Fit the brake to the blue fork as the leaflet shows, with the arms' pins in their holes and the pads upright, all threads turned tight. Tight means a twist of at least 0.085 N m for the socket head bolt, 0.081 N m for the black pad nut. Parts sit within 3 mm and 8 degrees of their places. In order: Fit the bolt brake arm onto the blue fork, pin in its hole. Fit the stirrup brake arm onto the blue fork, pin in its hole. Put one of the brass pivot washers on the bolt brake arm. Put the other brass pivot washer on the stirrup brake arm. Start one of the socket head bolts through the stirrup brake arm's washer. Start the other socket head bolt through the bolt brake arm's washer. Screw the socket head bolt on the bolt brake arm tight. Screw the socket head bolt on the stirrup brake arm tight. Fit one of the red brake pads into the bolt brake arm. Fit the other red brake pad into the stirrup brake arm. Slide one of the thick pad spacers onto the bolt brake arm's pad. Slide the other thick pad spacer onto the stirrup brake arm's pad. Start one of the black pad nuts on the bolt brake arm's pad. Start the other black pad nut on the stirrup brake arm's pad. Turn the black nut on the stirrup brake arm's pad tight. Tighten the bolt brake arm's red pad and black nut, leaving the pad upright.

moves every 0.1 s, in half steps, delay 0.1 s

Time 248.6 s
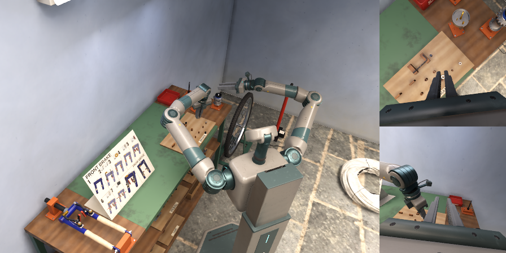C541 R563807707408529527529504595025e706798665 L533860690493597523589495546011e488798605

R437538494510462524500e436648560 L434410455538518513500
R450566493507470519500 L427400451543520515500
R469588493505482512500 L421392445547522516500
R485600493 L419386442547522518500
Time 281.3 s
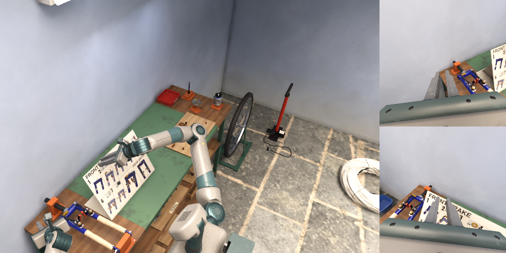C541 R406814534419557511513500599022e526798576 L362814446442555560572499570017e404796322

hold
hold
L502498499
hold
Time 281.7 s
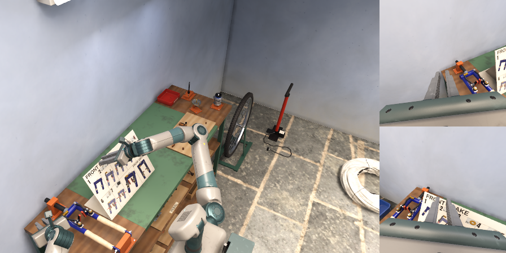C541 R406814536418556513516501599022e527798576 L361814445440556558569500572017e404794323

hold
R501498498
hold
R501500498
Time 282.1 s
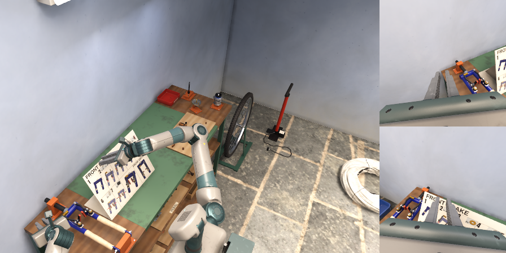C541 R406814536418556513516501599022e527798576 L361814445440556558569500572017e404794323

hold
hold
hold
hold
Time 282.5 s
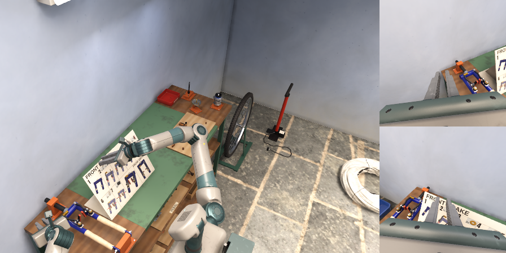C541 R406814535418556513516501599022e527798576 L361814445440556558569500572017e404794323

hold
hold
hold
hold
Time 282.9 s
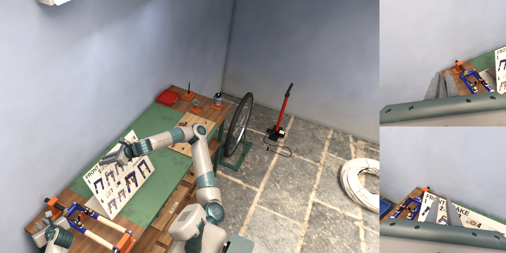C541 R406814535418556513516501599022e527798576 L361814445440556558569500572017e404794323

hold
hold
B501494495
B504481485
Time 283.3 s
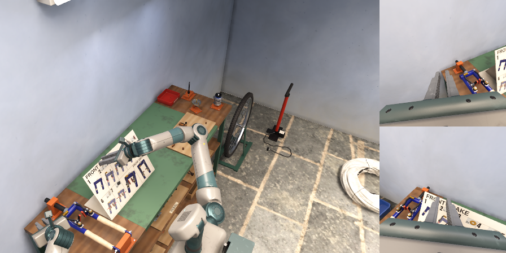C541 R406814535418556513516501599022e527798576 L361814445440556558569500572017e404794323

R503498503 B507466472
B509453461
B510444454
B510441451
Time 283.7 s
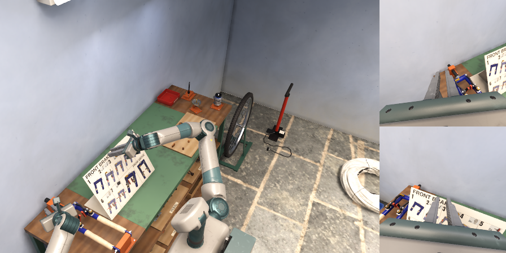C541 R418814555420556519524500597022e542798588 L367814468445555562575500567017e401794345

B510444453
L501496490 B508451459
B507463469
B504478481
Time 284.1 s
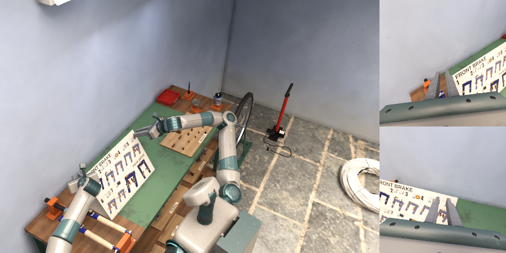C541 R445814593422556529536501593022e571798608 L383814514453556568582500557017e400794385

B503490490
B505488489
B512476478
B518461466
